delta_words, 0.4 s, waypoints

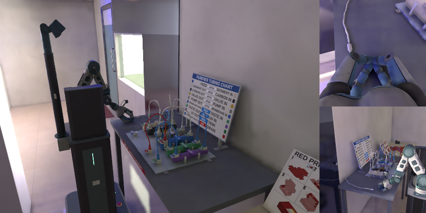R -242 713 1802, 74 67 9, -38 53 -76, 3, tips 0 -11 154, 8 0 154, 0 11 154, -8 0 154. Base. Camera 728, -1 32 95, 100 2 0

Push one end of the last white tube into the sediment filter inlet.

R left 8 down 2 near 5 tipaway 0 open 7t500496502i503500501m500503501r496500502 B500500500
